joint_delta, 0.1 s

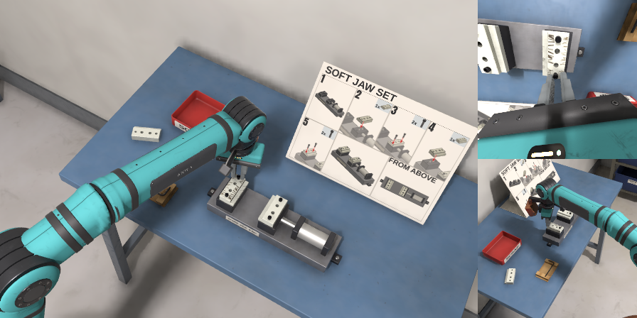R joints 14 12 85 0 83 -35, 759 -174 105, 0 -1 -100, -37 93 -1, 13. Camera 125 -525 1240, 49 27 -83, 55 -83 5

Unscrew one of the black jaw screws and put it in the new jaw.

R510499501504500488499
